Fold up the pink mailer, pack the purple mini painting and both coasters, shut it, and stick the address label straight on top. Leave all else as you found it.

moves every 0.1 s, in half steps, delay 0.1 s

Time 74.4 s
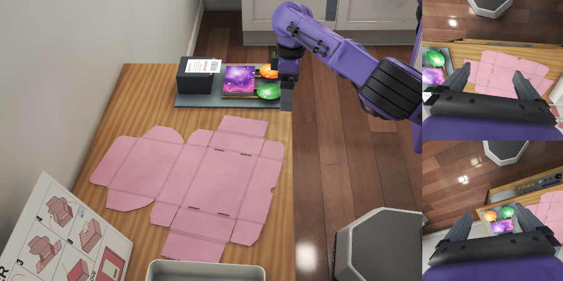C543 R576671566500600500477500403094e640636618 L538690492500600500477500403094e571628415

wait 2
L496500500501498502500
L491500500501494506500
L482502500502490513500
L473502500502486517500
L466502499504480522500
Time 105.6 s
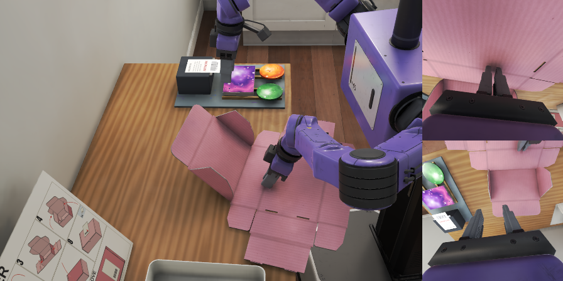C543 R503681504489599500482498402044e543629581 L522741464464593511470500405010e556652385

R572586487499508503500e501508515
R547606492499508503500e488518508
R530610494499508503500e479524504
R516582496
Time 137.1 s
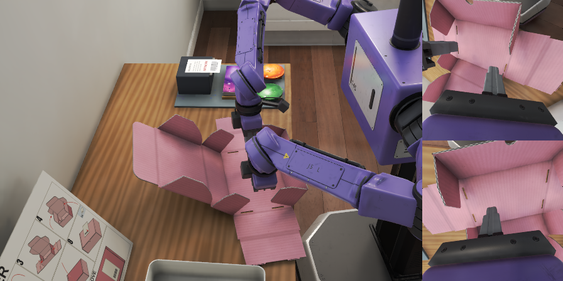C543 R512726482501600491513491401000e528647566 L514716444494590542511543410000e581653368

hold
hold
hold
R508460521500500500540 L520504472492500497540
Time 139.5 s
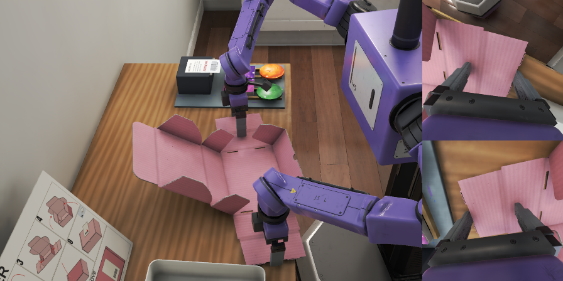C543 R505741525501600493513493401094e539659601 L520741416499600507513507401094e585659365

R504464487 L500464513
R505452479 L499454521
R506448472e501480493 L497450526
R504458473e499488494 L497458526
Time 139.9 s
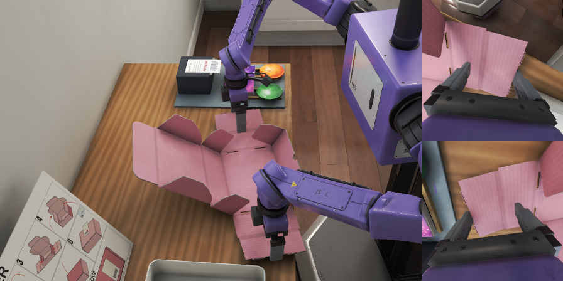C543 R506733523501600493513493401094e540655600 L520734418499600507513507401094e585657365

R502478481 L497478517
R499510498 L500508500
R497534513 L502534486
R498554523 L503554474e513536487
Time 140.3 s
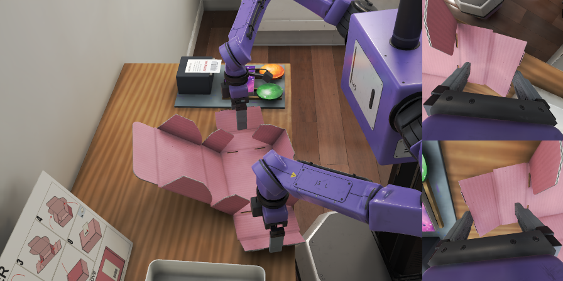C543 R506733523501600493513493401094e540656600 L520734418499600507513507401094e585656366

R497558526 L504558473
R498542519 L504544480
R499522512
R500506504
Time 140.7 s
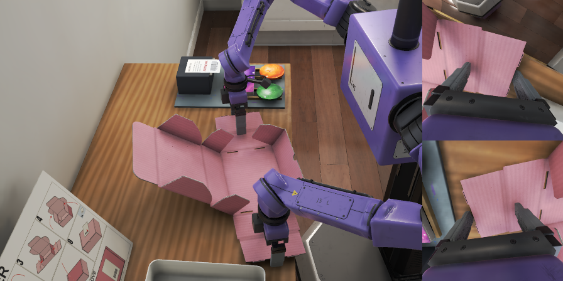C543 R505741527502600491513491401094e541659602 L520741414499600509513509401094e587661364

hold
hold
hold
R500500491 L498500510
R501498484 L495500521
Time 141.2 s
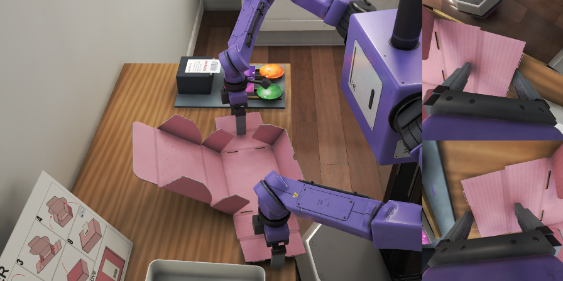C543 R505741527502600491513491401094e541660602 L520742414499600509513509401094e587661364

R501486479 L494490523
R501470484 L494478519
R503452479e499484494 L496464520
R505444470 L497458526
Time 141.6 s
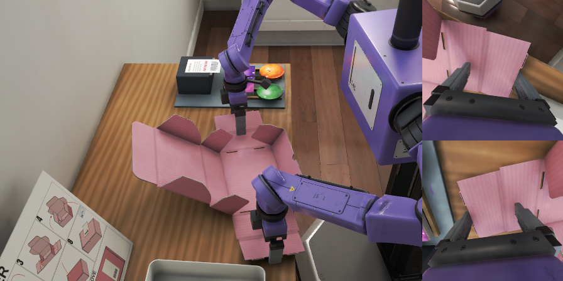C543 R505737525501600492513492401094e540657601 L519739417499600508513508401094e584658365

R507444461 L497456535
R507452452 L496456545
R510462435494500501500 L493456562504500500500e472468521
R512472420491500500500 L489456577509500500500e465468524
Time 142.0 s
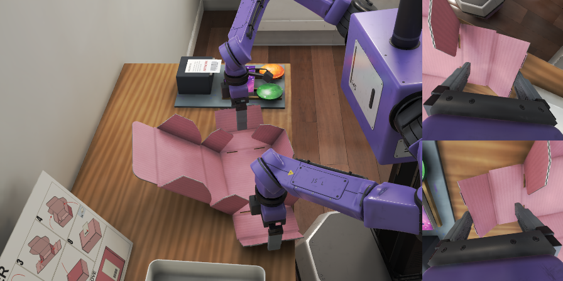C543 R506729518501600493513493401094e538653596 L519731423499600508513508401094e582653368

R514482412486500498500 L487466587514500502500e464476522
R512490411480500496500 L487480587519500502500e465486520
R512510416 L488506584517500503500
R512526420 L488526580
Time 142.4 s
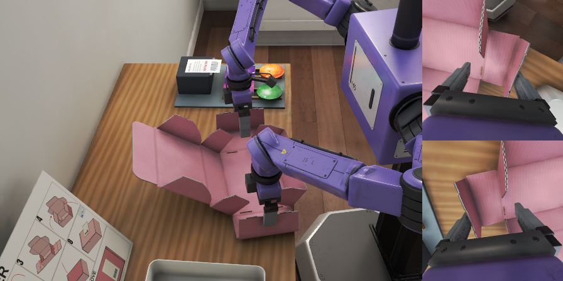C543 R508727502502599484513484402094e534652589 L517728438498599515513516402094e575649372

R510540435e471516450 L490540565
R507544452e476520461 L493544548
R505534470e485518479 L496532529
R502514490e495508494 L499512512
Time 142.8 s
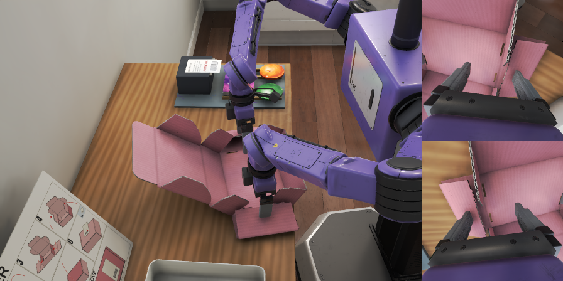C543 R509733495502599484513483402094e529654581 L516734446498599517513517402094e567649377

R498478519e511498526 L504476480
R494448550 L507448452
R488448584503500501500 L513450418497500499500
R487472603507500501500 L516474398493500499500e575524454
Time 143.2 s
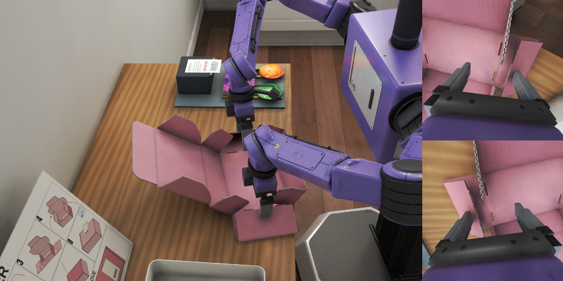C543 R508728501502599483512483402094e533653587 L516728440498599517513517402094e573649373

R487520591514500502500 L514520408486500498500e545528469
R489554563519500502500 L510554435480500496500e508520489
R495556534 L504554464
L501534484
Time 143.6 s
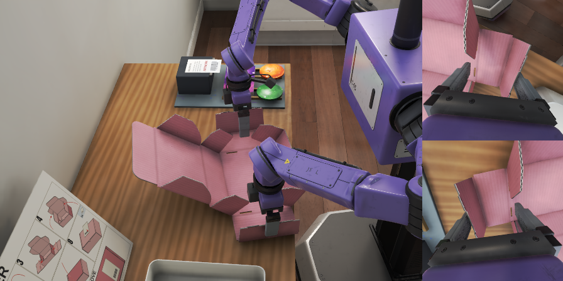C543 R507733513501600491513491401094e535654593 L518733428499600509513509401094e578653369

L500512496496500500500
L502502499
hold
hold
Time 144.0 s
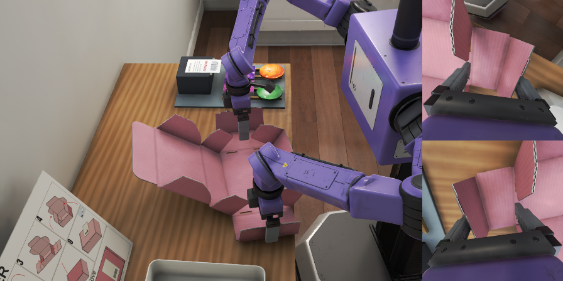C543 R507734514501600492513492401094e535654593 L518735427499600507513507401094e577653370

R500526487 L495524512
R502546472 L492544524
R502552468e473522464 L492550529
R502538472e479520472 L494538523
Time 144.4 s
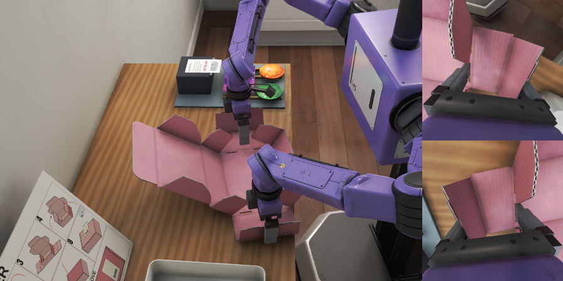C543 R507740510501600493513493401094e532656589 L517740430499600507513507401094e573652372

R501520479 L496520520
R504506485 L499506516
R507496487 L502494513
R506486490 L503484510504500500500
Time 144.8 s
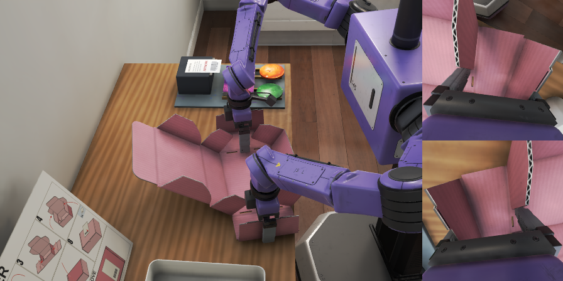C543 R507742508501600493513493401094e531657586 L517742433499600506513506401094e570652374

R505470493490500498500 L504468507512500501500
R506454490479500497500 L503454510521500503500
R505438484466500495500 L502440517534500505500e557528462
R504430478457500495500 L500434522541500506500e563538460
